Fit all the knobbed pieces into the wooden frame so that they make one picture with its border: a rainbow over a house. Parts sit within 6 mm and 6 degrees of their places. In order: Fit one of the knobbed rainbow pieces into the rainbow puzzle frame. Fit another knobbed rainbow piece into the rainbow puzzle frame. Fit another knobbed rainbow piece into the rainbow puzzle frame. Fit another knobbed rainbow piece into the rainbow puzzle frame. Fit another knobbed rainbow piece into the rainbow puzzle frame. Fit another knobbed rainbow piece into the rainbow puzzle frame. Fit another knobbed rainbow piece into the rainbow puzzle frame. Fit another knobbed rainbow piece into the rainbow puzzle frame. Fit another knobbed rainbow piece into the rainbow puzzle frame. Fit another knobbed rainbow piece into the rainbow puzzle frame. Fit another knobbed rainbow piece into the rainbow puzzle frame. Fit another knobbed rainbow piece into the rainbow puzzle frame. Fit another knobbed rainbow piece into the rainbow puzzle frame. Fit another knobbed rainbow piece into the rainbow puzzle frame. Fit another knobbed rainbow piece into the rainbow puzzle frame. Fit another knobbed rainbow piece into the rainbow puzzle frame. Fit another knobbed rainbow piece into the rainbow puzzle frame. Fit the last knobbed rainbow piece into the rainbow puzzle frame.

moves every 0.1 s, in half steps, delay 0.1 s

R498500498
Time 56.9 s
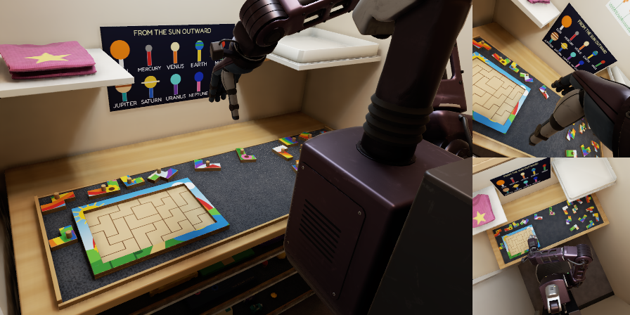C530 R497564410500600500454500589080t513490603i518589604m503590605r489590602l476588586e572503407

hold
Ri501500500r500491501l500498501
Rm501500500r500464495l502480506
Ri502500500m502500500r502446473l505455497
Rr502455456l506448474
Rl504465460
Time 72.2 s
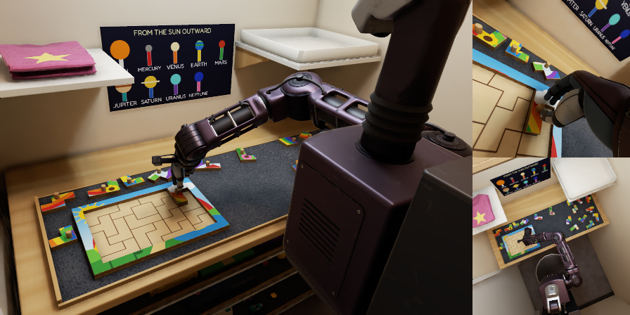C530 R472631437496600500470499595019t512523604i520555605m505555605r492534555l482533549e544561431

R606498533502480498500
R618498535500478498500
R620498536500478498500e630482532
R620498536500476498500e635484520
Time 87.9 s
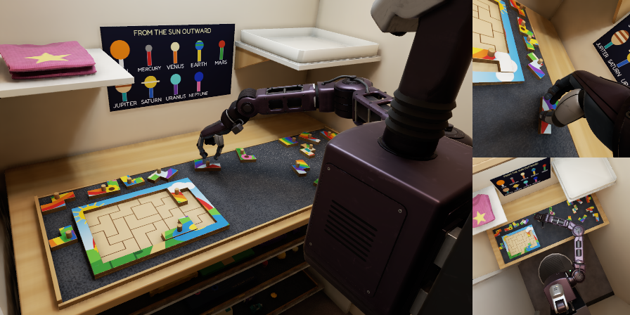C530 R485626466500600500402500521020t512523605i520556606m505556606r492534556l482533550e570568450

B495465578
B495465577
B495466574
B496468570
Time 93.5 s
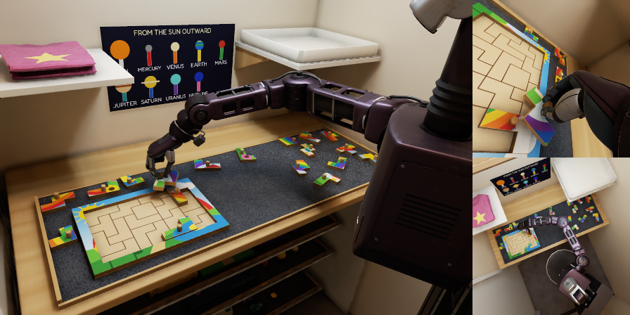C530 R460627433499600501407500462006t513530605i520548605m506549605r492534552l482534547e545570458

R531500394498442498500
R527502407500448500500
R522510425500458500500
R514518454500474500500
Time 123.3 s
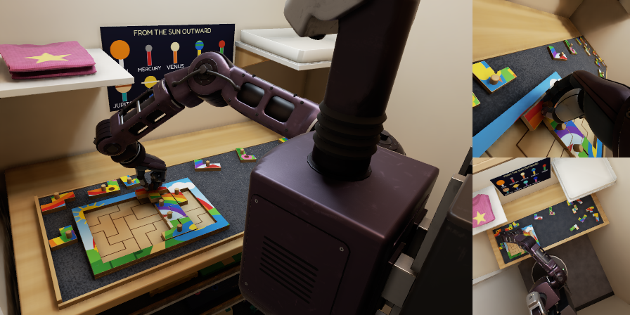C530 R453632433501600500567500574006t513531604i520550605m505549604r492535552l482534547e493551409

R504508501
R500510498
R500510498
R502510498
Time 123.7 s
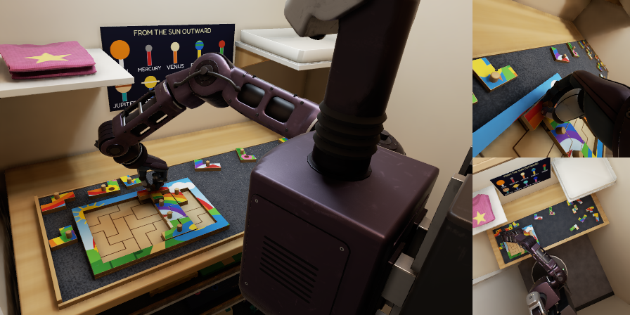C530 R453634434502600498565500576006t513531604i520550605m505549604r492535552l482534547e493552409

R502508500
R502508500
R500508498
hold
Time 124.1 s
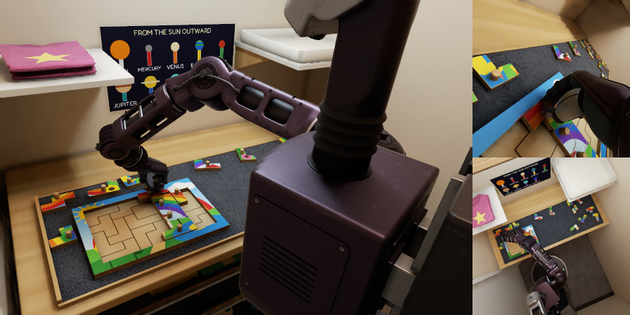C530 R453636434502600498565500576006t513531604i520550605m505549604r492535552l482534547e493554410

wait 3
Rt499502500m500499500
Rt500501500i500499500
Rt500499500i500501500m500501500
Rt500497500i500503500m500503500
hold
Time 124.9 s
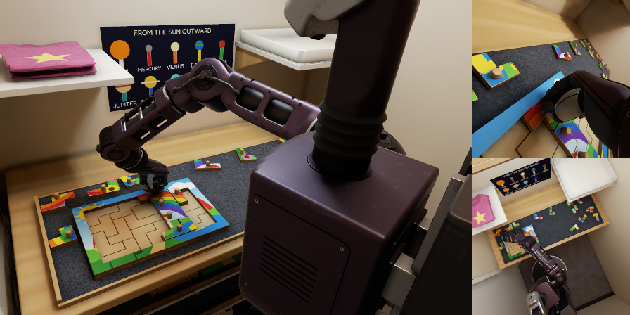C530 R453636434502600498565500576007t513530604i520551605m505549605r492535552l482534547e493554409

hold
R500498498
R500484498
R502470500i500499500
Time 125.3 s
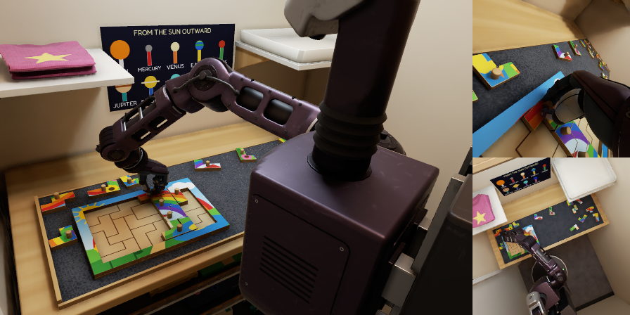C530 R453636434502600498565500576012t512528604i520553605m505552605r492535552l482534547e493553410

R506466511500498500500t500498500r500500501l500500501
R512472526500494500500t500496500i500503500m500504500r500500502
R526482558500488500500t500496500r500499502
R542492585500482500500t500497500r500500502l500500501
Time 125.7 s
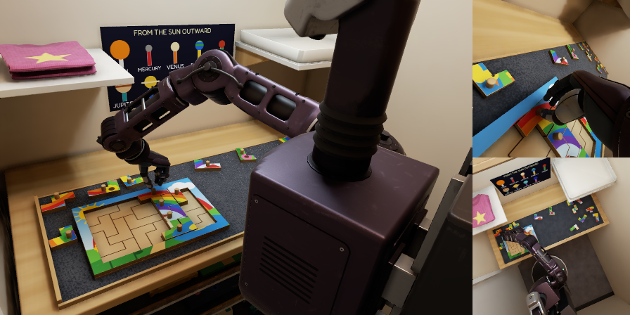C530 R455630438502600498562500578015t512525604i520554605m505553605r492534553l482534548e497549413

R559498604500480500500l500500501e568498565
R568498610500478502500r500500501l500500501e579500569
R578498611502478502500e593504570
R584496609502478502500l501499501e603516569
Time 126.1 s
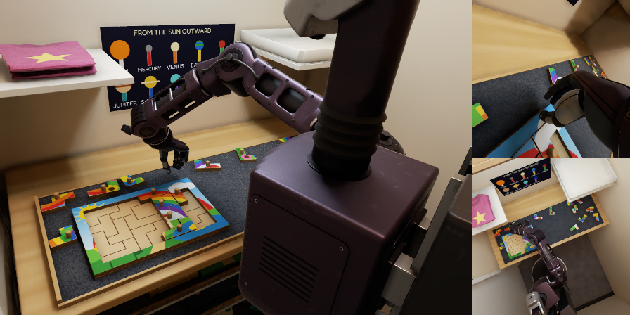C530 R467630459502600498550501586019t512523604i520556605m505556605r492534555l482534549e512549426

R591498604502478500500r500500501e614528565
R600498601502478500500e622532556
R607498596502478500500e624536545
R612498591502478502500e629534531
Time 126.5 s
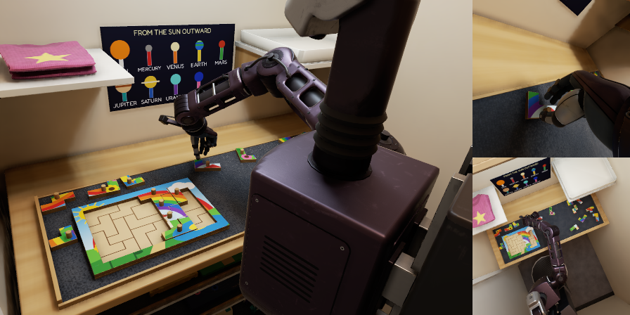C530 R486630481502600499536501593020t512523604i520556605m505556605r492534556l482533550e537555438

R615500584500478502500e622538520
R616498580500478502500e616540509
R621498573502480500500e608532499
R624498567502480500500
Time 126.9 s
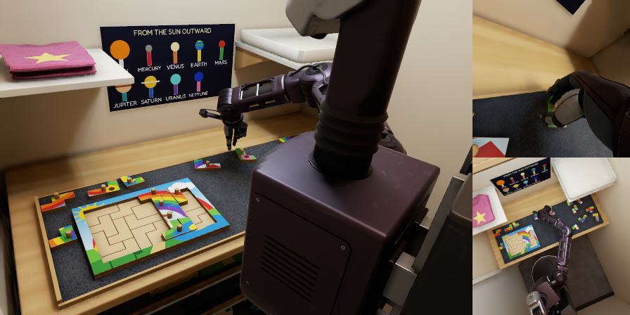C530 R510630498501600498521502598020t512523604i520556605m505556605r492534556l482533550e561562440

R622496556502478500500
R621496550502478500500
R619498542502478500500
R617498537502478500500
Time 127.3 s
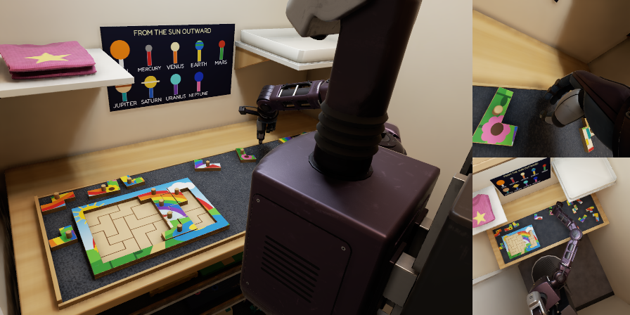C530 R538629511501600499505501600020t512523604i520556605m505556605r492534556l482533550e577565437

R613498528502478500500
R610498522500478500500
R607498515500478500500
R602498510502478500500
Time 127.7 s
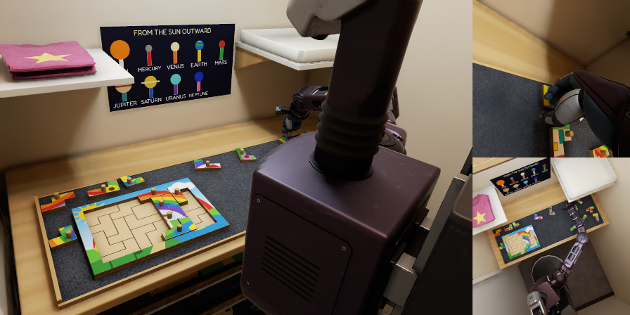C530 R558629516500600499491501600020t512523604i520556605m505556605r492534556l482533550e587567433

R587500503502480500500
R565502499500484500500
R539506499500490498500
R517508497500494498500
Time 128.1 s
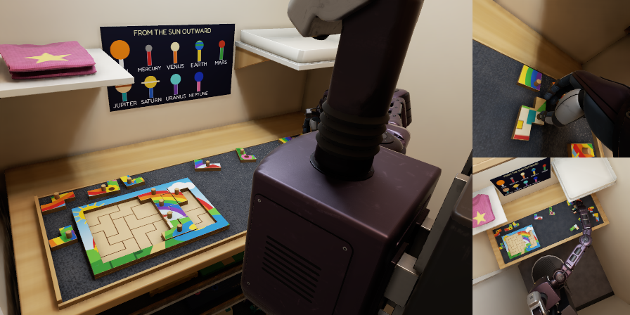C530 R575630517500600500479500598020t512523604i520556605m505556605r492534556l482533550e591569431

R503506496
hold
hold
hold
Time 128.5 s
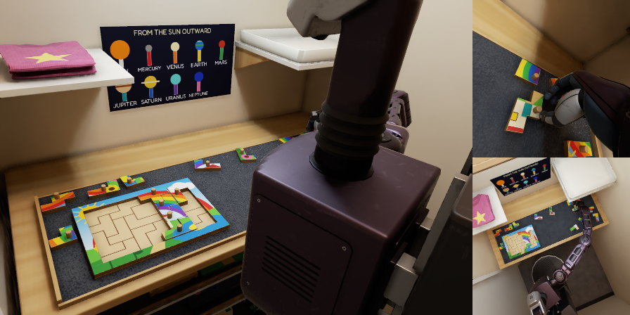C530 R576631517500600500477500597020t512523604i520556605m505556605r492534556l482533550e590569431

hold
hold
R495498495
hold
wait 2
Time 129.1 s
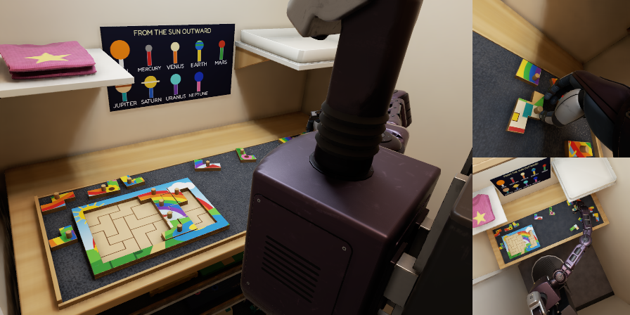C530 R576631517500600500477500597020t512523604i520556605m505556605r492534556l482533550e591569431

R497516493
R496530489
R496532491t501504499i499499500m500499500r500500499l500500499
R497522495t500504500i500496500m500496500r499500500l500500501
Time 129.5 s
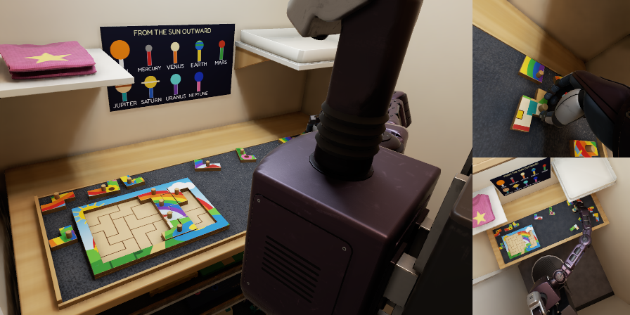C530 R576636516500600500477500597019t512524604i520556605m505556605r492534556l482533550e590570431

R498510498t500504500
R499504496i500495500m500496500l500500501
Rt500503500i500495500m500496500
Rt500504500i500495500m500496500r501500500
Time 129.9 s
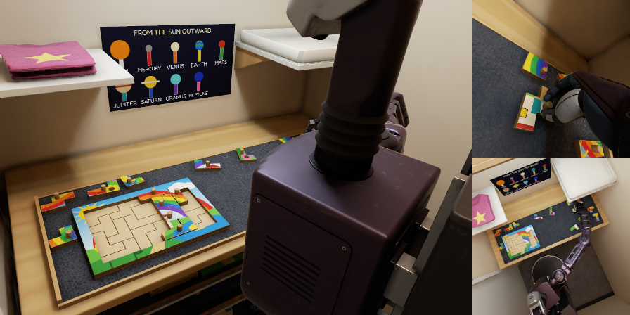C530 R575637516500600500477500597009t513528604i520551606m505550605r491534556l482533550e589571431

Rt500502500i499499500m500499500r501500499l500500499
R498500498500500500500t500502499i499499499r500500498l500500498
Rr500500497
Rt500504499i500497499m500498499l500500498
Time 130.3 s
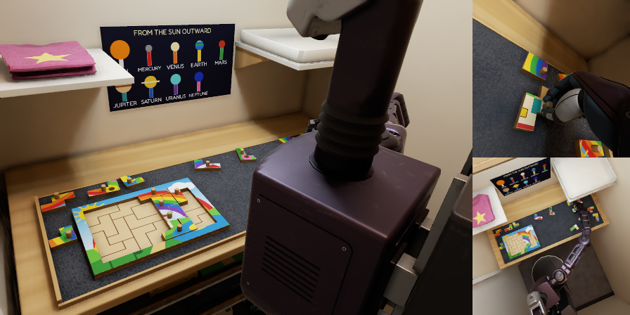C530 R576638516500600500477500597007t513530604i520549605m505549605r492534553l482533548e589571431

Rr500500498
Rl500501499
hold
Ri500499500l501501499
R497496495
R499478496
R497460495
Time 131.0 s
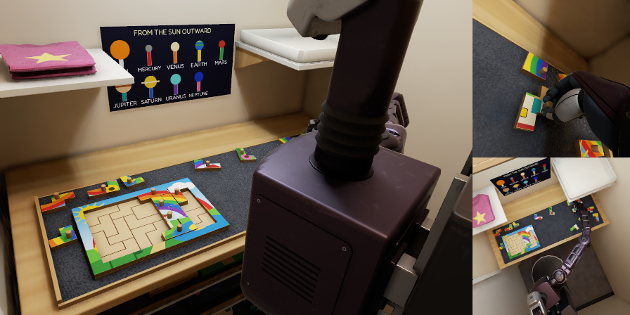C530 R575637516500600500477500597006t513530604i520549605m505549605r492534552l482534547e590570431

R490446488502494500500
R480448476500484500500
R457466454500466500500
R435486431500450500500
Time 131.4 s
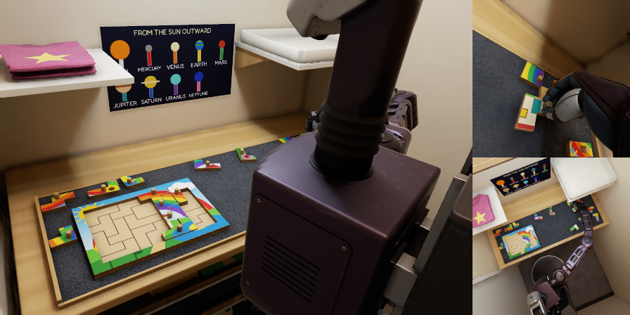C530 R573628513500600500470500595006t513530604i520549605m505549605r492534552l482534547e597568427

R421496417500438500500
R415498410500432500500
R409500405498428502500
R409500406498430502500
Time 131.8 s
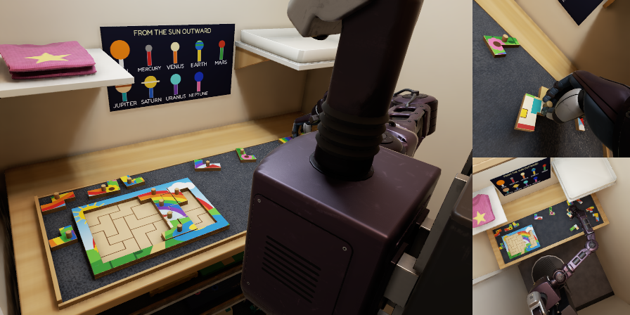C530 R557627497501600501433500574006t513530604i520549605m505549605r492534552l482534547e603568423

R409500406498430500500
R407500404500428500500
R407500406500428502500
R407500406498428502500
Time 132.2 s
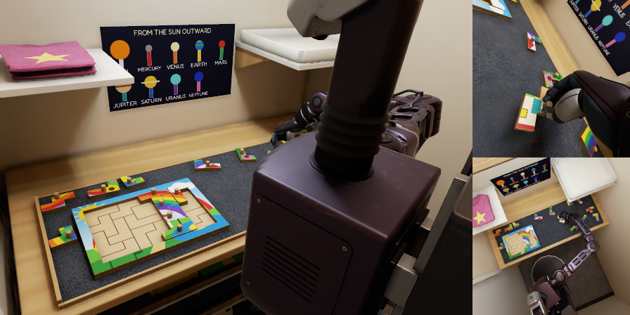C530 R539627479500600501406500533006t513530604i520549605m505549605r492534552l482534547e602568423

R409500406498428500500
R409500406498428500500
R409500405498430500500
R409502405498430500500
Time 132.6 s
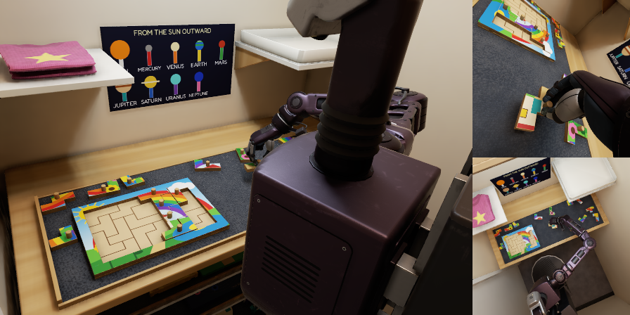C530 R520627460500600501401500483006t513530604i520549605m505549605r492534552l482534547e593568429

R411500407500430500500
R411500407500430500500
R411500407498430500500
R411498409498430500500
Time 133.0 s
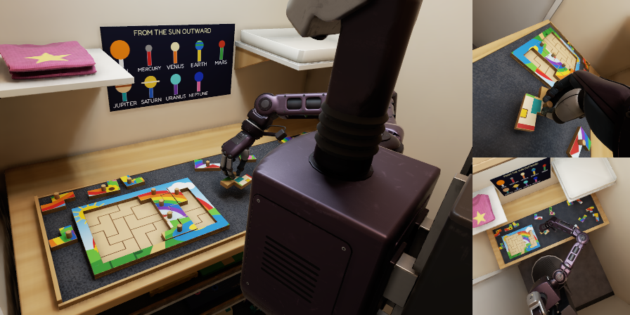C530 R502627442500600501421501439006t513530604i520549605m505549605r492534552l482534547e577569437

R411498409500430500500
R411498407500430502500
R411500405500430500500e357460507
R411500407500430500500
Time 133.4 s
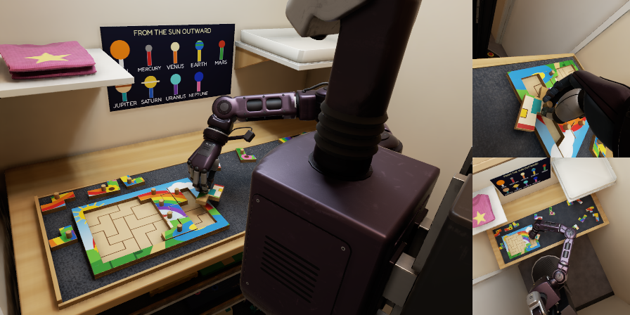C530 R484627423500600500461500408006t513530604i520549605m505549605r492534552l482534547e550569440

R412496411502432500500
R415500408498432500500e354498462
R425502420500442500500e370492452
R440508436502454502500
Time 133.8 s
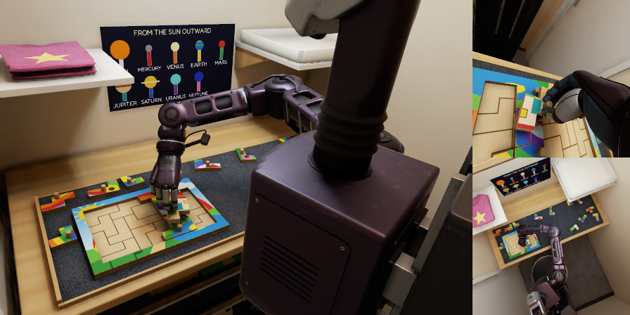C530 R466627406500600500508500400006t513530604i520549605m505549605r492534552l482534547e521566433

R465518459500472502500e435498466
R485524481500486502500
R495518495
hold
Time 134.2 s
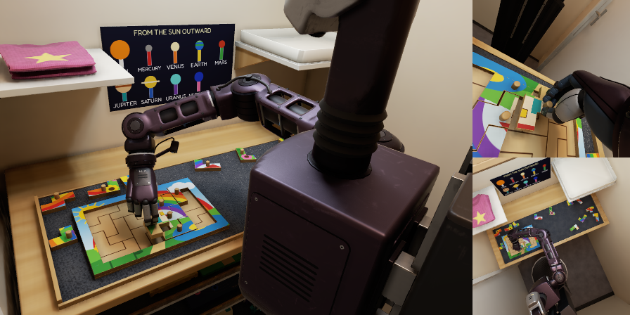C530 R460631399499600500526500403006t513530604i520549605m505549605r492534552l482534547e512566428

R500500498
hold
hold
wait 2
R503498496
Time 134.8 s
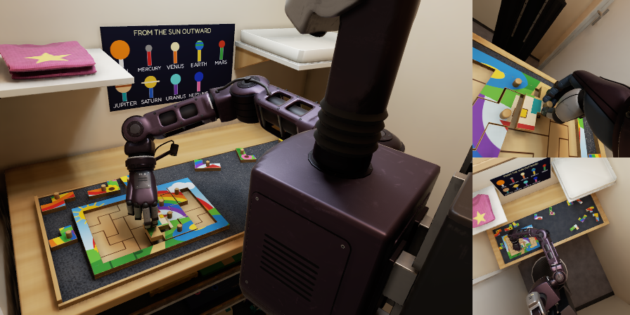C530 R459632399499600500526500403006t513530604i520549605m505549605r492534552l482534547e512567429

hold
R502498498
R500500498500500498500
hold
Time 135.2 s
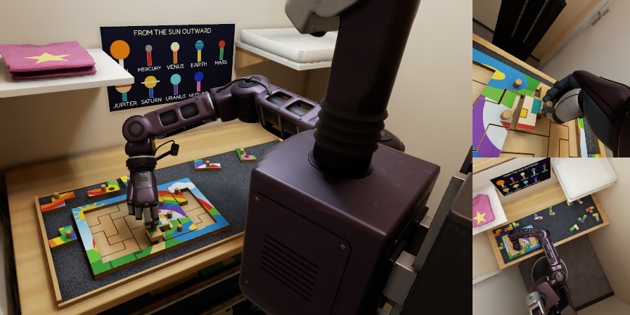C530 R460631399499600500526500403006t513530604i520549605m505549605r492534552l482534547e513567429

hold
R498500498501500496500
R496504497502502486500
R494508497503502484500e471498481
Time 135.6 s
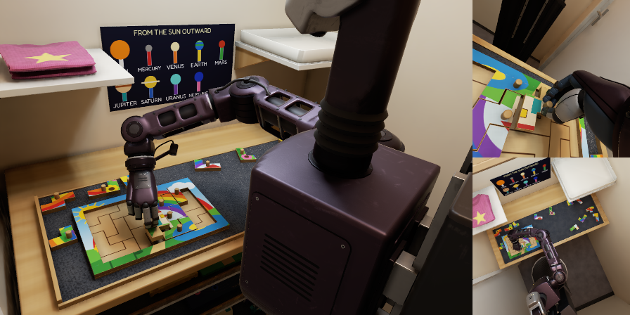C530 R460632399504600500525499403006t513530604i520549605m505549605r492534552l482534547e511567427

R496510497e476494486
R500510500503500496500
R502510498
R505510497
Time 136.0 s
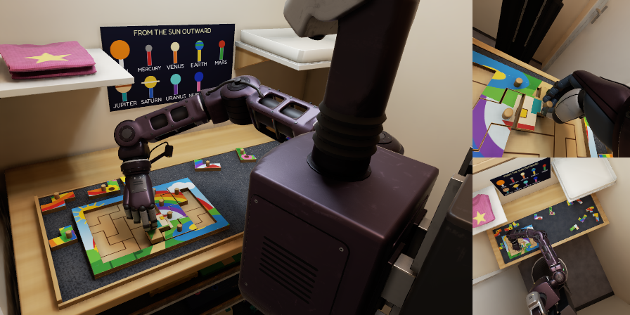C530 R460634399509600502525499403006t513530604i520549605m505549605r492534552l482534547e508567425

R505508497
R505508497
R501508496
hold
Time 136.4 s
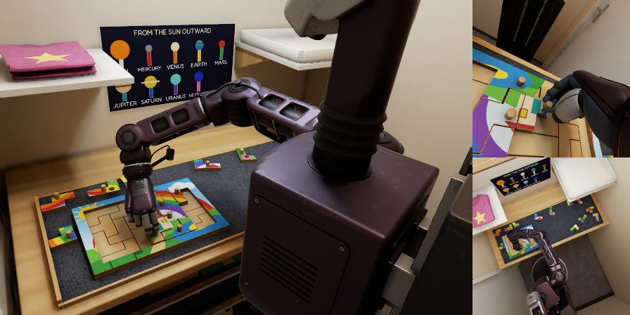C530 R460636399509600502525500403006t513530604i520549605m505549605r492534552l482534547e508568426

hold
Rm500498500
Rt500501500i500499500m500499500
Rt500499500i500501500m500501500
Rt500497500i500503500m500503500
Rm500504500
Rm500503500
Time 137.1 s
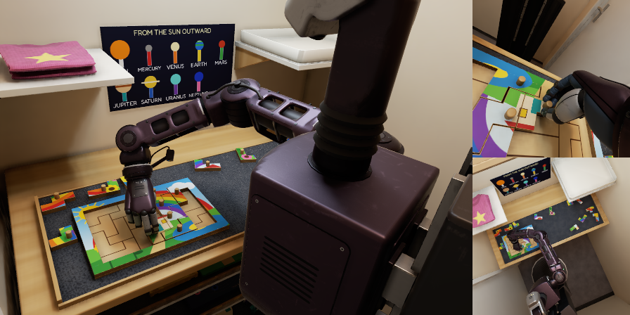C530 R460636399509600502525500403010t513528604i520551605m505551604r492534552l482534547e508568425

hold
R500488498i500501500
R502472498
R509464506500508500500t500499500i500501500r500500501l500500501
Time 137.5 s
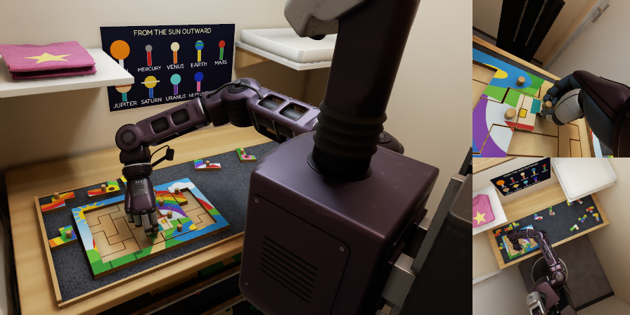C530 R460633399509600502524500403012t513527604i520553605m505552604r492534552l482534547e508567426

R520470516502518502500t500496500i500503500m500503501r500500502
R542482536502534502500e570472541
R563492556504550501500r500500502l500500501e599472550
R577498571504562501500l500500501e625474551
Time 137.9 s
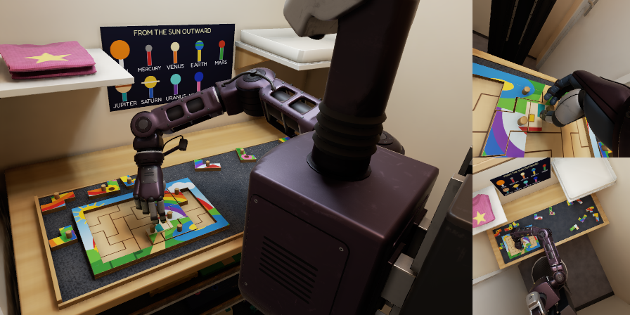C530 R468630406508600501503501400018t512524604i520555605m505555605r492534554l482534548e521561433

R584500576504566503500t500499500m500501500l500500501
R589498579504568503500r500500501e652500533
R593498580506568501500
R597498582506568501500l500499501
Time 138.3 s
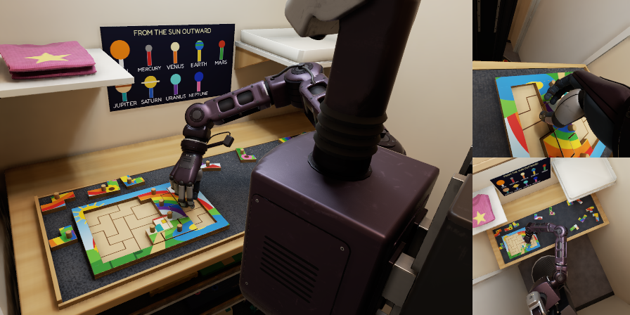C530 R486630422507600501456504410020t512523604i520555605m505556605r492534555l482534549e551560440

R599500583504568503500
R604500580504568503500
R608500580504568501500
R612500579504568501500
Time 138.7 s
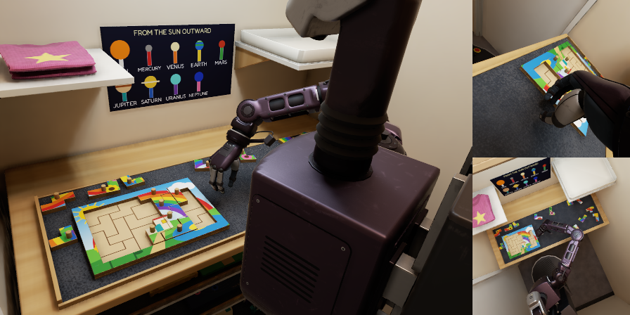C530 R507630439505600501420505441020t512523604i520555605m505556605r492534555l482533550e580563435

R614500579504568501500
R614498575504568501500
R615498573504568501500
R616500569504568501500
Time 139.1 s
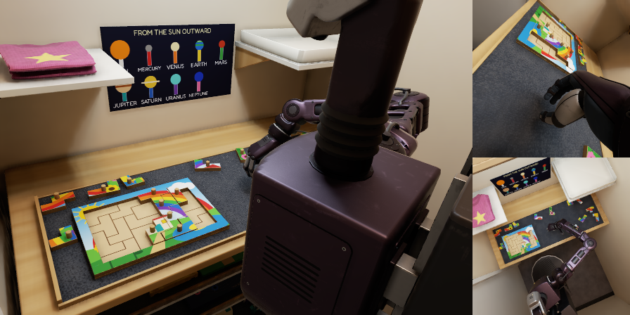C530 R530630455504600500401504485020t512523604i520555605m505556605r492534555l482533550e603569423

R616500568504568501500
R614500565504566501500e553524440
R615500563502568500500
R611500561502568500500
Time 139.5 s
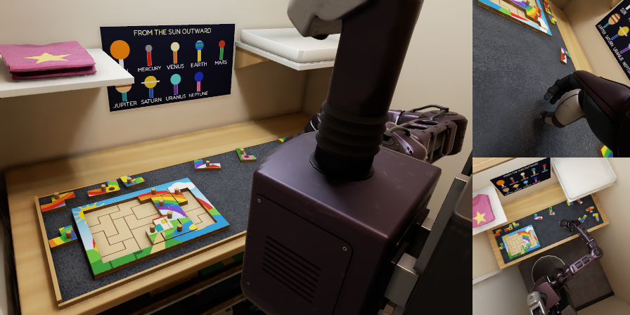C530 R558630470503600500408503539020t512523604i520555605m505556605r492534555l482533550e614574410

R611500559502568500500
R608498556504568501500
R606498554502568500500
R604500553502568500500e509502485
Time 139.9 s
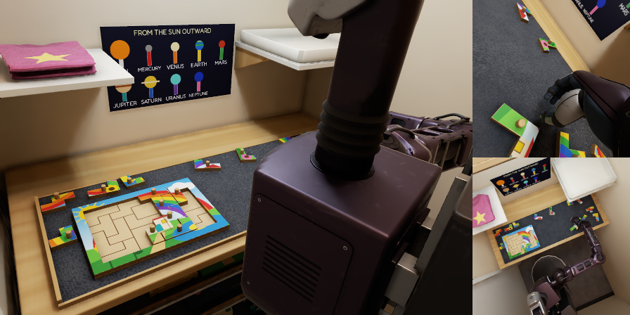C530 R578630480502600500432501573020t512523604i520555605m505556605r492534555l482533550e619574404

R604500553502568500500
R603500551502568500500
R599498550502568500500
R595498549502568500500
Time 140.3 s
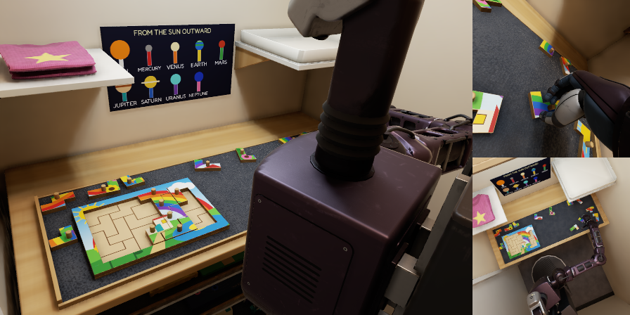C530 R599630490500600500473500596020t512523604i520555605m505556605r492534555l482533550e619573403

R593498547500568500500
R591498547500568500500
R590500545500568498500
R576502540500560498500
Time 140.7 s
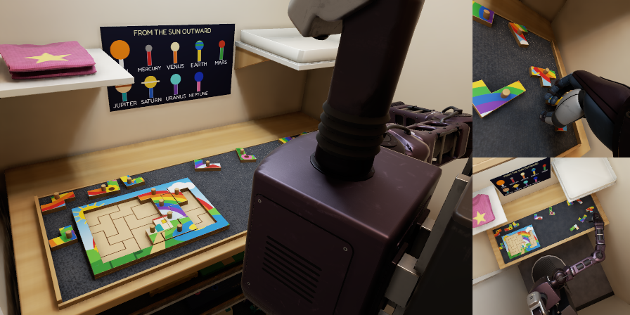C530 R619630499499600500521501598020t512523604i520555605m505556605r492534555l482533550e615571410

R561504531500550498500
R535504520500532498500
R514506511500516498500
R502506502
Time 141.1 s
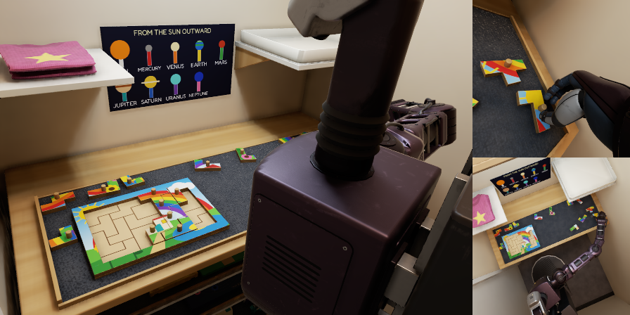C530 R629632503499600500545501589020t512523604i520555605m505556605r492534555l482533550e608570418

hold
hold
hold
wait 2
R492496497
